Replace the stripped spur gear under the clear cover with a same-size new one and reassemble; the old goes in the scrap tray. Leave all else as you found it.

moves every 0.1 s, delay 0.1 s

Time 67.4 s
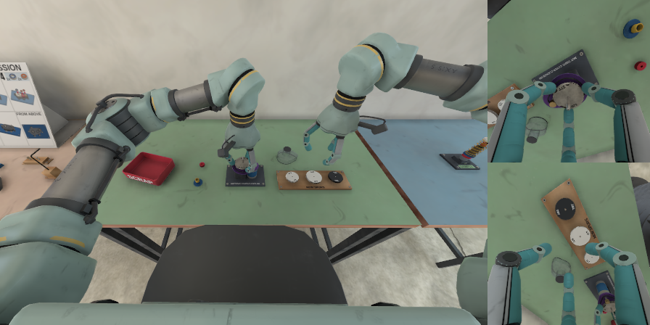C548 R558587337500600500413500450061t500461646i533519647m467519647e615533297 L498596335500600500400500500046t500531646i527484647m473484646e431554324 E500548

Lt500497499i493504498m504502499
Lt500492497i485509495m512507496
Lt500486495i479512491m519511492
L499497499t500486495i479512491m519511492
L499492499m519510492
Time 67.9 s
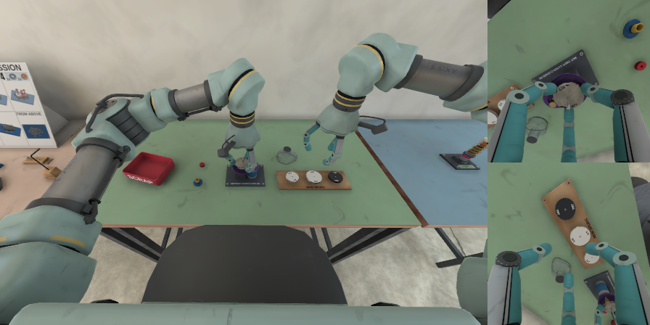C548 R558587337500600500413500450061t500461646i533519647m467519647e615533297 L498596335500600500400500500043t500530646i526485646m474486646e431554324 E500548

L499485499m518509492
L499479499t500486495m516507493
L497475499t500492497m515508493
L494470499t500494499i488507495m510506497
L489467499500499500500t500509505i511494507m489494507
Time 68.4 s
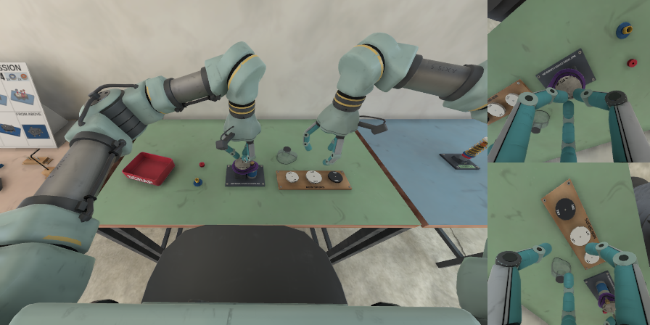C548 R558587337500600500413500450061t500461646i533519647m467519647e615533297 L498588335500600500400500500007t500516641i507496639m491494639e431549324 E500548

L490475499t500506505i508495508m492496507
Lt500503504i506496507m495497506
Lt500497501
L499499499t500495501i497502501m503502501
Lt500495500i495503500m505503500
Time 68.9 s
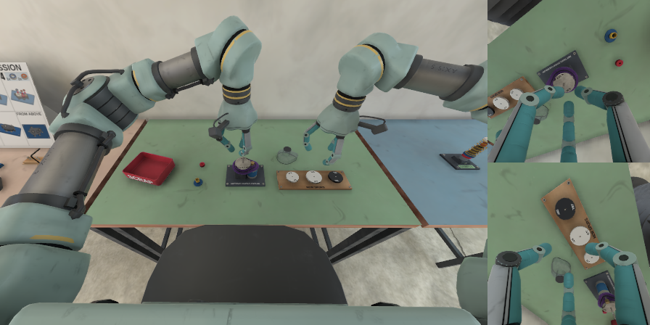C548 R558587337500600500413500450061t500461646i533519647m467519647e616533297 L495581335500600500400500499019t500519647i514492647m485491647e429542324 E500548

Lt500495500i495503500m505503500
Lt500494500i495503500m505503500
Lt500495500i495503500m505503500
Lt500495500i494503500m505503500
Lt500504499i505497499m496497499
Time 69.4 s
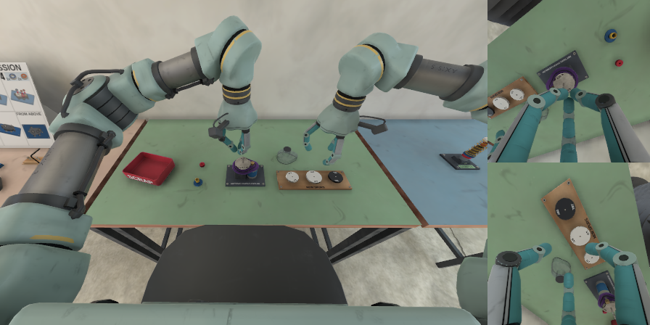C548 R558587337500600500413500450061t500461646i533519647m467519647e616533297 L495581335500600500400500499003t500510647i507496647m492495647e429542324 E500548

L501502499500498500500t500514500i514492499m487492499
L503505499500495500500t500522500i521488499m480488499
L506509498500491500500t500523500i522487500m479488500
L507512498500487500500i515491500
L505516498500482500500
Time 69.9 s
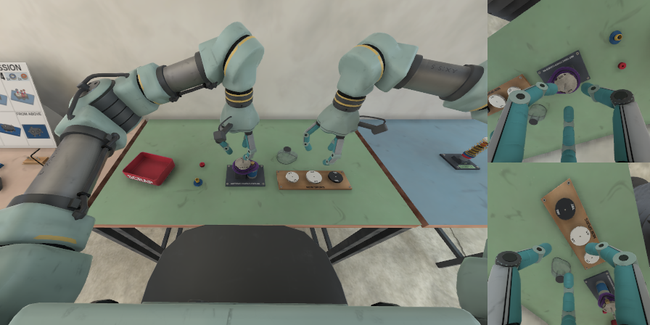C548 R558587337500600500413500450061t500461646i533519647m467519647e616533297 L497584335499600500400500492049t500534647i527484647m473484646e430544324 E500548

L502518499500480499500
L500518499500482499500
L499516499500485500500
L499512499500490500500
L500508499501494500500
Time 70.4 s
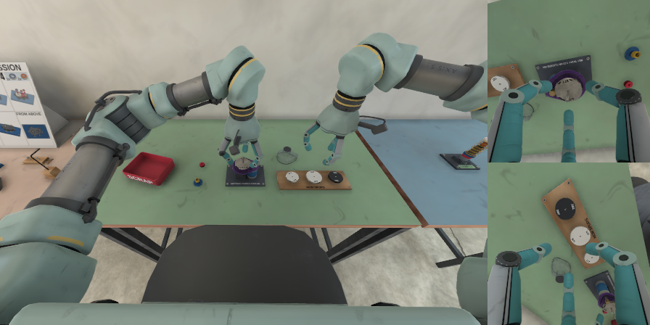C548 R558587337500600500413500450061t500461646i533519647m467519647e616533297 L498592335500600500406500465059t500538646i533481647m468481646e432552324 E500548

L500505499
L499504499
L499504499
L498504499
L499504499
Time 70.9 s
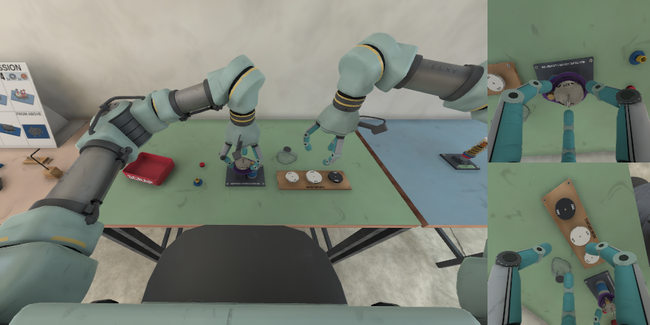C548 R558587337500600500413500450061t500461646i533519647m467519647e615533297 L498595335500600501408500462060t500538646i533481647m468481646e432555324 E500548

L499503499
hold
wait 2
Lt500495500i496503500m504502500
L499499499
Li496503500m504502500
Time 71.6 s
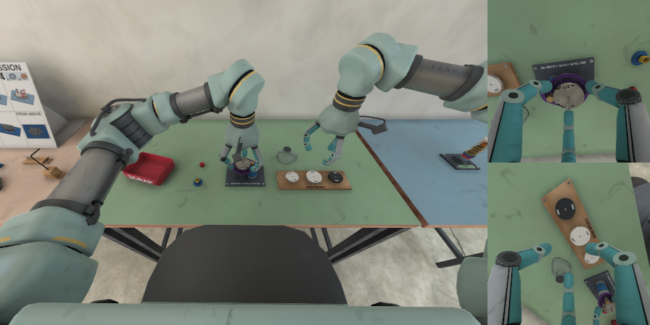C548 R558587337500600500413500450061t500461646i533519647m467519647e615533297 L498596335500600501408500462058t500537646i532481647m468481646e432556324 E500548

Lt500496500i496502500m504502500
Lt500496500i496502500m504502500
Lt500496500i496502500m504503500
Lt500501500i500500499m504503500
Lt500496499i494504498m505503498
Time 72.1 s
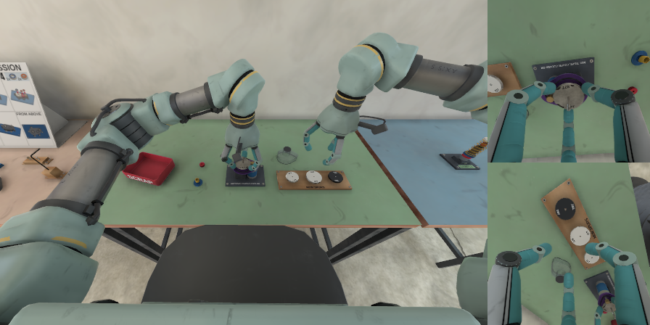C548 R558587337500600500413500450061t500461646i533519647m467519647e615533297 L498596335500600501408500462046t500531647i527484647m473484647e432556324 E500548

Lt500489497i486508495m513507495
Lt500482494i479512491m519511491
L499499498i479512491m519511491
hold
hold
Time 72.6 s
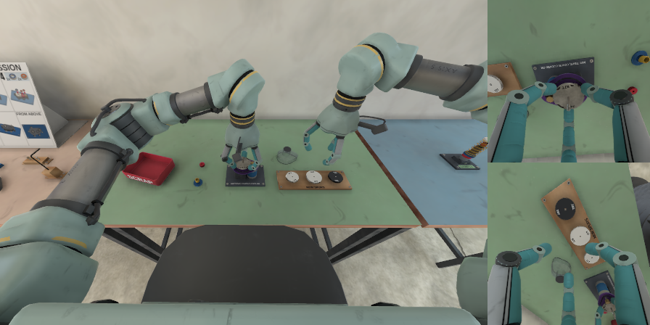C548 R558587337500600500413500450061t500461646i533519647m467519647e616533297 L498596335500600501408500462043t500530646i526485646m475486646e432556324 E500548

Lm520510491
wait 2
L499493498
L499488498
L499483498
L499483498
L499481498
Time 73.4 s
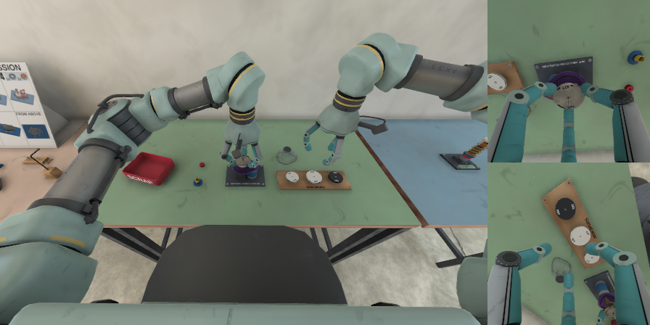C548 R558587337500600500413500450061t500461646i533519647m467519647e615533297 L498592335500600501408500462043t500529646i525485646m475486646e432554324 E500548

L497479498
L491472499499501500500
L481468499500502500500i481513491m520510491
L464476500500503500500
L448490500500503500500
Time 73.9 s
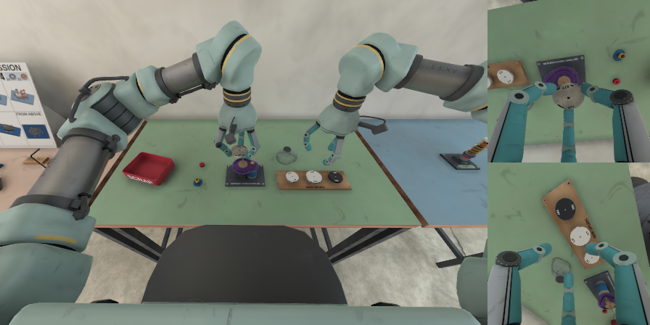C548 R558587337500600500413500450061t500461646i533519647m467519647e615533297 L494581335500600500407500463043t500529646i526485646m475485646e430546324 E500548

L438502501500504500500
L436506501500504500500
L437507500500505500500
L438507500500505501500
L438507500500505501500e450507472
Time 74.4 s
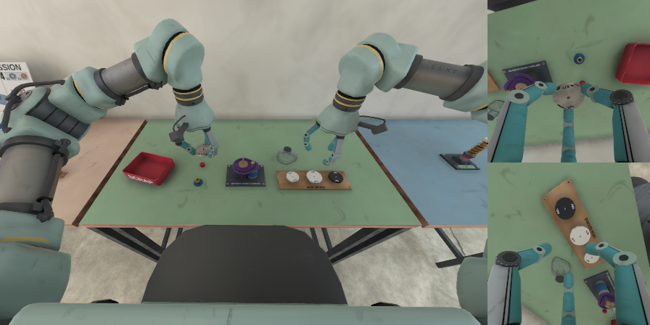C548 R559587337500600500413500450061t500461646i533519647m467519647e616533297 L467582336500600500405500470043t500529646i526485646m475485646e406545316 E500548

L437507501500505501500
L437508501500505500500
R499500498 L437508501500505500500
R499504493 L438508500500504500500
R498509488 L439508500500504501500
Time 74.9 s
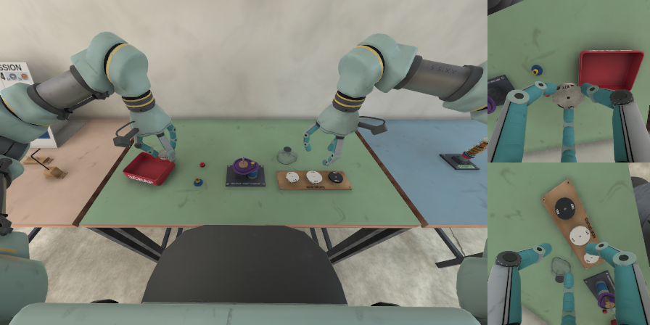C548 R558587337500600500413500450061t500461646i533519647m467519647e616533297 L438587336500600500403500478043t500529646i526485646m475485646e383548301 E500548

R498517482 L445514500500504501500
R497523480 L453521500500504501500
R498524484 L470525500
R499520490 L485523500
R500511496 L496514500
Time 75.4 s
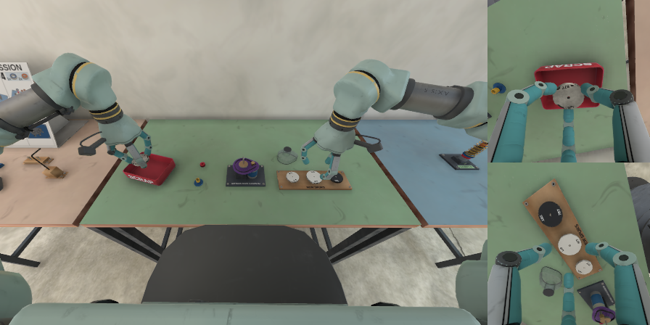C548 R557596330500600500413500450061t500461646i533519647m467519647e619538296 L417595337500600500401500483043t500529646i526485646m475485646e370550287 E500548

hold
hold
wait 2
L501499499
L502499499
hold
